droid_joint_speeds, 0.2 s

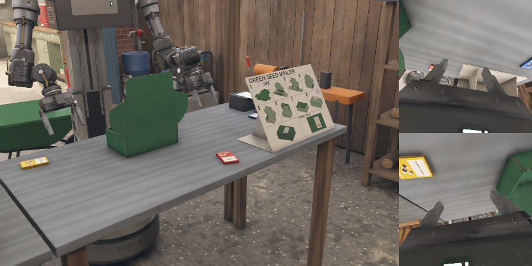R joints 14 16 5 94 -69 -64 58, 553 -292 125, 48 14 -87, -19 98 5, 110. L joints 17 10 -6 90 -21 -79 36, 603 290 133, 46 9 -88, -16 99 2, 81. Torso joints 927. Base. Camera 1937 -593 574, -79 50 -34, 54 84 -2

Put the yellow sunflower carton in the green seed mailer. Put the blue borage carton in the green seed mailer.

[-0.46, 0.30, 0.09, 0.02, 1.04, 0.39, -0.64, 0.00, -0.01, 0.11, 0.63, -0.27, -0.20, 0.32, -0.37, 0.27, 0.004, 0.000, 0.000, 0.00]
